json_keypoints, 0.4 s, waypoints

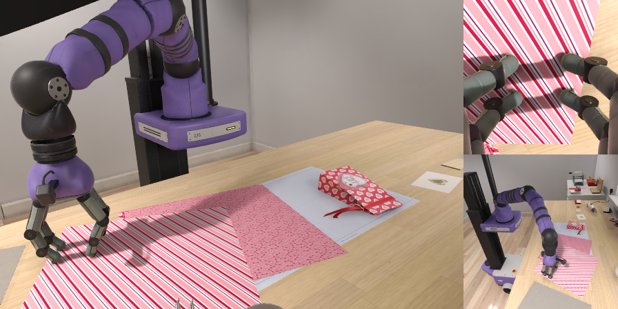R 509 -466 775, 0 0 -100, -38 -92 0, 36, tips 18 -26 147, 18 26 147, -18 26 147, -18 -26 147. Camera 1075 -548 1076, -78 55 -30, 59 81 -5
{"arm": {"points": [509.1, -465.5, 895.1, 519.9, -440.1, 775.0, 498.4, -491.7, 775.1], "thumb": [18.4, -26.2, 146.9], "index": [18.4, 25.7, 146.7], "middle": [-18.4, 25.7, 146.6], "ring": [-18.4, -26.1, 146.5]}}

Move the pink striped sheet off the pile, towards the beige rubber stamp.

{"arm": {"points": [473.2, -464.0, 895.1, 483.9, -438.3, 775.0, 462.2, -490.3, 775.1], "thumb": [18.4, -26.2, 145.9], "index": [18.4, 26.1, 146.9], "middle": [-18.4, 26.1, 146.9], "ring": [-18.4, -26.2, 146.9]}}
